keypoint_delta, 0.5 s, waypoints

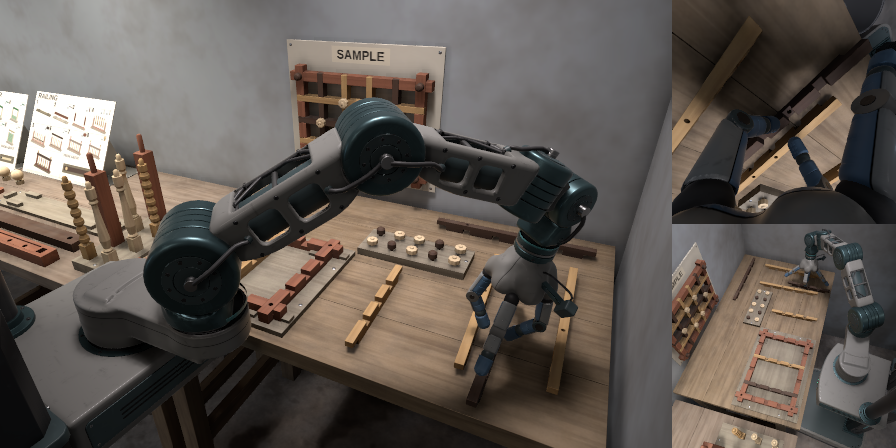R 257 556 634, -18 98 9, -86 -20 47, 22, tips 0 -21 157, 124 0 138, 0 21 157, -124 0 138. Base. Camera 1410, -1 48 87, 100 3 0

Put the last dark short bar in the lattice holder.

R499529499496500502504502498t500500500i500500500m500500500r500500500 B500500500
